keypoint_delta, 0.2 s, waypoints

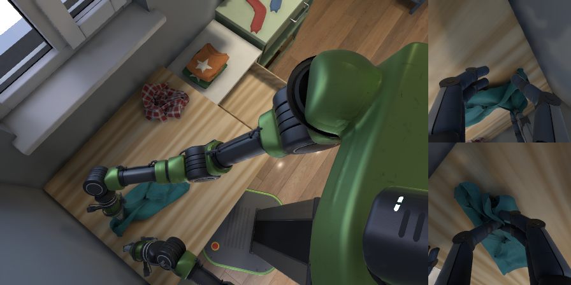R -335 1076 53, -5 100 -1, -31 -1 95, 0, tips 0 -4 141, 12 6 144, -12 6 144. L -247 1074 -85, -33 94 9, -94 -31 -12, 37, tips 0 28 145, 12 -26 147, -12 -26 147. Base. Camera 1918, 3 96 28, 100 -3 0

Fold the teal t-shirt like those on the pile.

R493500504510499499515500501t500516491i500485493m500487493 L489495506488493499495500500t500500500i500499500 B500500500
